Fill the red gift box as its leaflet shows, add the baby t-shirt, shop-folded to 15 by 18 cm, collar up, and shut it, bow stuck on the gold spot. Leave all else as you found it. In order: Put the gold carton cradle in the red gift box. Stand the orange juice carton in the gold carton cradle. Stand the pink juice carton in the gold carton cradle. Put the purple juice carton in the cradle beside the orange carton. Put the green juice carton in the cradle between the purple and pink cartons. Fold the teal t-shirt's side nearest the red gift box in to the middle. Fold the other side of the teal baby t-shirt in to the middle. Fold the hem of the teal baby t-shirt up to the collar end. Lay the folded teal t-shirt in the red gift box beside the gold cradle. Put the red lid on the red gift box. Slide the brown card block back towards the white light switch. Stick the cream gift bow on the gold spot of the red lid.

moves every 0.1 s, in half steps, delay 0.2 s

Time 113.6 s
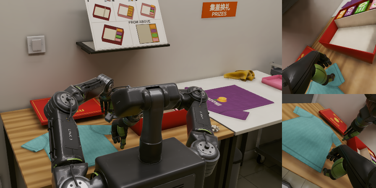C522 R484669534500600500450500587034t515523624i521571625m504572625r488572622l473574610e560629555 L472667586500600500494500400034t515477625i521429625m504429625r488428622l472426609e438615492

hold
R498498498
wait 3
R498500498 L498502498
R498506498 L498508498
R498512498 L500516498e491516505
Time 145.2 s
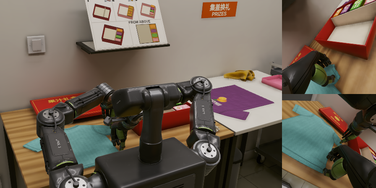C522 R483673535500600500452500588034t515522624i521572625m504571625r488572621l472574609e562616550 L474674583500600503493503400038t515480624i521427625m504427625r487426622l472425610e428631495

R496498486500494500500 L490498485500496500500 B507504489
R496498484500494500500 L487498482500494500500 B508505486
R497498480500494500500 L485498478500494500500 B509506483
R499498478500492500500 L485498476500492500500 B510507481
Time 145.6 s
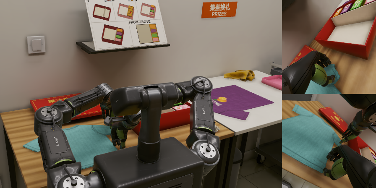C522 R484673535500600500451500587034t515522624i521572625m504571625r488572621l472574609e563616550 L474674583500600503493503400038t515480624i521427625m504427625r487426622l472425610e425630497

R497498478500492500500 L484496474500492500500 B511507480
R497498478500492500500 L482498474500492500500 B512507479
R497500476500492500500 L480498474500490500500 B512507478
R496498474500490500500e493490495 L482498472500490500500 B513508477
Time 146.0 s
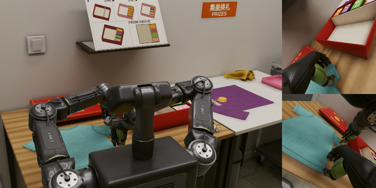C522 R483673535499600500451500587034t515522624i521572625m504571625r488572621l472574609e563616550 L474674583500600503493503400038t515480624i521427625m504427625r487426622l472425610e419629501

R496498474500490500500 L482496470500492500500 B513508477
R496498474500492500500 L482498472500492500500 B512508477
R497498476500492500500 L482498474500492500500 B511508478
R499498478500492500500 L484498474500492500500 B511507479
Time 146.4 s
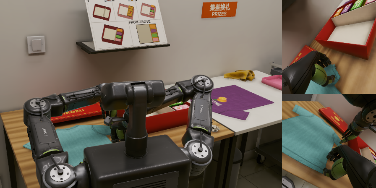C522 R483673535499600500451500587034t515522624i521572625m504571625r488572621l472574609e563614549 L474674584500600503493503400038t515480624i521427625m504427625r487426622l472425610e413627508

R499498480500492500500 L485496476500492500500 B511506481
R498498482500492500500 L487498480500492500500e491488491 B510506483
R498498484500494500500 L489498481498494500500 B508505485
R498498484500496500500 L490498483498496500500 B507504487
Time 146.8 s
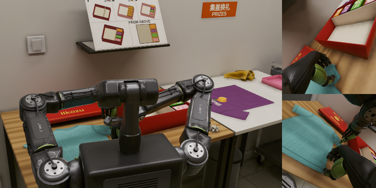C522 R484673535499600500452500588034t515522624i521572625m504571625r488572621l472574609e564614548 L474674584500600503493503400038t515480624i521427625m504427625r487426622l472425610e408626515

R498498486500496500500 L492498487500496502500 B505504490
R499498492 L495498491 B504503493
R499498494 B502501496
hold
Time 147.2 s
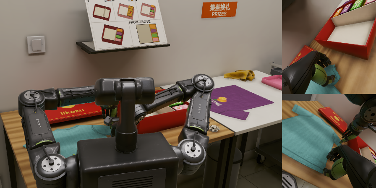C522 R484673535499600500452500588034t515522624i521572625m504571625r488572621l472574609e564613548 L475674584500600502493502400038t515480624i521427625m504427625r487426622l472425610e406624519

hold
hold
hold
hold
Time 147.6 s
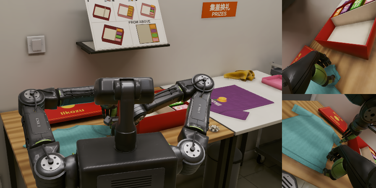C522 R484673535499600500452500588034t515522624i521572625m504571625r488572621l472574609e564613548 L475674584500600503492503400038t515480624i521427625m504427625r487426622l472425610e405624520

R500498498500492500500 L498498498500508500500
R499498496500482500500 L498496498500516500500t500499500i500501500
R497498494500474500500 L496496499500524500500m500501500
R497498492500466500500t500501500r500499500 L496496499500532500500r500501500
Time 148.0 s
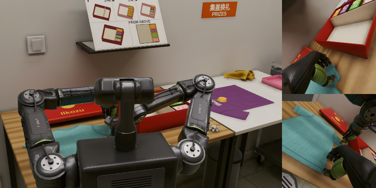C522 R484673535499600500449500586034t515522624i521572625m504571625r488572621l472574609e564613548 L474674584500600502488502401038t515480624i521427625m504427625r487426622l472425610e405624520

R497496492500462500500i500499500 L494496499498536500500
R497496494500462500500 L494494499498536500500t500499500i500501500l500501500
R497496494500462500500 L496494499500536498500
R497498494500462500500i500501500l500499500 L496496499500536498500e485516496
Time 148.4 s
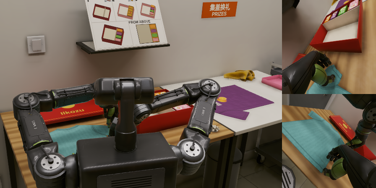C522 R483673534500600500426500568033t515523624i521571625m504571625r488571621l472574609e572619548 L473674584500600501462501407036t515479624i521428625m504427625r487427622l472425610e400628518

R495498495500462500500i500499500m500499500 L494496499498534500500m500501500
R497498492498462500500i500499500 L496494499498534500500t500499500r500501500
R497496494498462500500i500499500 L495496497500536500500
R497498494500460500500t500501500e514516498 L495498497500536500500
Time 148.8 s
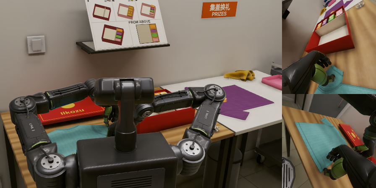C522 R482673534500600500412500548033t515523624i521571625m504571625r488571621l472573609e576623548 L473673584500600501443501418035t515478624i521428625m504428625r487427622l472426610e398631518

R497498494500462500500 L496500499500532500500
R497500494500462500500 L498498498500530498500i500501500l500501500
R497502496500462500500 L500500498500530498500
R499502496500462500500t500499500 L500502498502530498500
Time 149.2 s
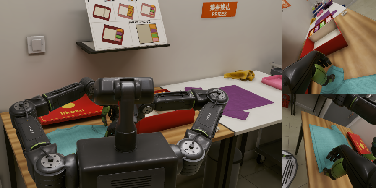C522 R482673533500600500402500521031t515524624i521570625m504570625r488571621l472573609e579627548 L472673584500600500424500435034t515477624i521428625m504428625r487428622l472426610e397635519

R499502496500462500500 L500502498502528500500
R499502496500460500500t500501500r500499500l500499500 L500502498500528500500t500499500r500501500
R497502496500460500500t500505499i500498500m500499500 L500500498500528498500m500501500e511508507
R497502496500462500500t501500500i500501500m500501500 L498502498502528498500
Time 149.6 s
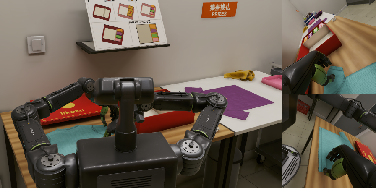C522 R482673532500600500400500492032t515523624i521570625m504570625r488571621l472573609e580633549 L472674584501600501412501452034t515477624i521429625m504428625r487428622l472426610e398640520

R497502494500462500500t500499500i500500501m500499500 L498500498502528498500
R499502494500462500500i500501500 L500502498500528498500
R499500496500470500500i500499500 L500500498500522500500
R498500498500478500500 L500500498502516500500
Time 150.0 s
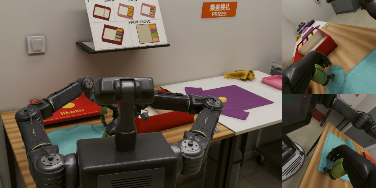C522 R481674532500600500407500464031t515524624i521570626m504570625r488570621l472572609e577637551 L472675584503600500404503472033t515477624i521429625m504429625r487429621l472426610e401642522

R500500498500488500500
L500498498500502500500
hold
R499498496
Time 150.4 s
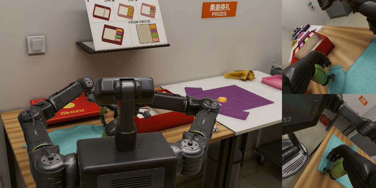C522 R481675532500600500412500452030t515524624i521569625m504569625r488570621l472572609e574640553 L472675584503600501402503481033t515477624i521429625m504429625r487429621l472426610e404644523

Ll500501500
R500500498 L497500496500502500500i500501500m500501500
R500504500r500499500l500499500 L495504497500506500500m499500500r500501500l500502500
R502508500500500502500t500504499i500497499m500499500 L493508495500508500500t500495499i500503499m500501499
R502510500498500502500t500499500i500499500m500501500 L493508495500510500500t499500500i501500500m501500500r500502500
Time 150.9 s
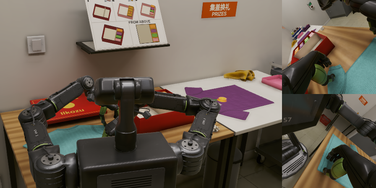C522 R481675532500600500412500452030t515524624i521569625m504569625r488570621l472572609e574640553 L472676584503600500402503483032t515477624i521430625m504430625r487429621l472427610e404644524

R502510500498500502500t500505500i500498500m500499500 L493508495500512500500t500495499i500502500m500501500
R502510500t501510498i500496499m500498499e508500497 L495510495500512500500t501491498i500505499m500503500
R502510498500500502500t501515496i500492498m500496499e508502497 L495512495502508500500t502484496i499508498m500505499
R502510498t500496501i500502501m500500501 L497510496502504500500t500500501i500501500m500501500
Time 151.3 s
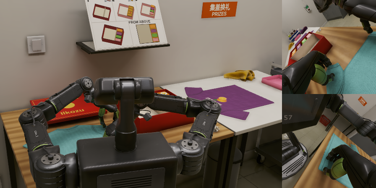C522 R482677532499600499412498452028t515525624i521568625m504569625r488569621l472571609e575642553 L471678584503600500401503489029t515474624i521431625m504430625r487431621l472428610e404645524

R500512498t499491502i500505501m500501501 L498510498500502500500t499509502i500496501
R500512498 L500510498t499511503m500498501
R500510498i500502500 L500508498
R500506498 L498506498
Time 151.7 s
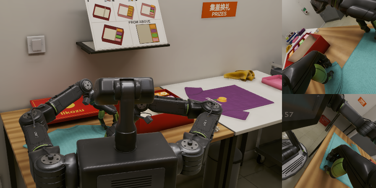C522 R482680532498600499412498452023t515529624i521566625m504568625r488569621l472571609e577643552 L470680583503600500400503493020t516469623i521434625m504433625r487431621l472428610e404647524

R500508498
Rt500498501
Rt500498501m500502501
Ri500502501 L500500498
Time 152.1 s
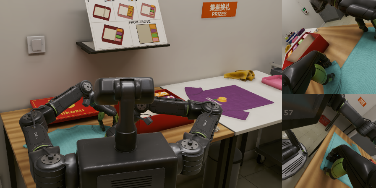C522 R482680532497600499412497452026t515527624i521567625m504568625r488569621l472571609e577643552 L470682583503600500400503494028t515474625i521432625m504432625r487431621l472428610e404648524

Rt500497501 Lm500499500
R500504498 Lt500501500
R500502498 L500502498
Rt500496501
Ri500502500
Rt499496500
Ri500502500
hold
Rt500499500i500501500m500501500r500494500l500494500 Lt500499500r500504500l500505500
Rt501508498i500496499m500498499 L498502498t500492499i500502500m500501500r500505500l500506500
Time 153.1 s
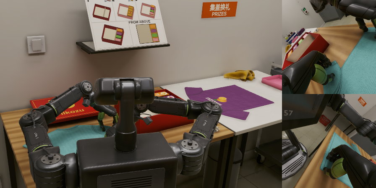C522 R482680532498600499412497452028t515525624i521569625m504568625r488569621l472571609e576643552 L470682583503600500400503494028t515475624i521432625m504432625r487431621l472428610e404648524

R497502496t501514497i500493499m500496499 L496502499t501486497i500506499m500503500
Rt501517496i500491498m500495499 L496502499t502483495i500508498m500504499
R497502496r500499500 L494500497t501486496i500507498m500505499r500502500l501502500
R497500496t501507498i500495499m500497500r500498500l501497500 L494500497i500505499r500503500l501502500
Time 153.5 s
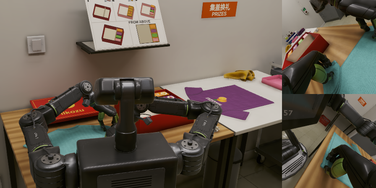C522 R482680532498600499412497452012t516537622i521563624m504565624r488563621l472566609e576644553 L470682583503600500400503494012t516463622i521437624m504434624r487436621l472434610e404648524

R497500496t500504499i500496499m500497500r500497500 Lm500503500l500502500
R495500497t500504499r500497500l500497500 L496500499t500498499i500503500m500503500r500503500l500503500
Ri500496499m500498500r500497500l500497500 Lt500497499
R497500496t500504499m500498500 L496500499i500504499m500502500r500502500l500503500
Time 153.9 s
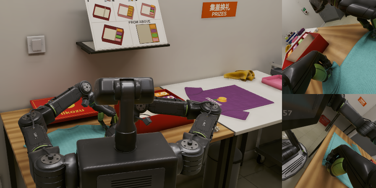C522 R481681532498600499412497452001t516543620i521559623m504561624r488561621l473563609e576644553 L469682583503600500400503494001t516456620i521441623m504438624r487439621l472437610e403648523

R495498497r500498500l500498500 L494500499t500496499r500502500
R495498497i499496499m500498500 Lm500502500
R495500497t501504499r500498500l500499500 L495498497i500504499l500501500
Rt501505499i499495499l500499500 L495498497t500496499r500501500
